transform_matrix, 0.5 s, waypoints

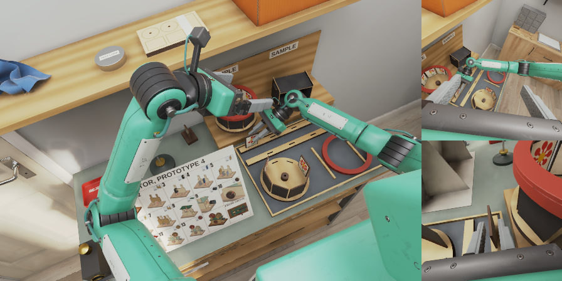R 649 -84 82, -3 83 -56, 100 3 0, 23. L 471 24 555, 20 -81 -56, -95 -30 9, 110. Base. Camera 112 181 958, 56 -10 -82, -35 -93 -13
right matrix: -0.016 0.999 -0.028 0.649 0.562 0.032 0.826 -0.084 0.827 -0.003 -0.562 0.082; gripper: 0.023
left matrix: 0.242 -0.948 0.205 0.471 -0.509 -0.304 -0.805 0.024 0.826 0.091 -0.556 0.555; gripper: 0.110
base: 0.000 0.000 0.000

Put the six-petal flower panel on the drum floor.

right matrix: -0.016 0.999 -0.028 0.646 0.563 0.032 0.826 -0.085 0.827 -0.002 -0.563 0.101; gripper: 0.000
left matrix: 0.242 -0.948 0.205 0.471 -0.509 -0.304 -0.805 0.024 0.826 0.090 -0.557 0.554
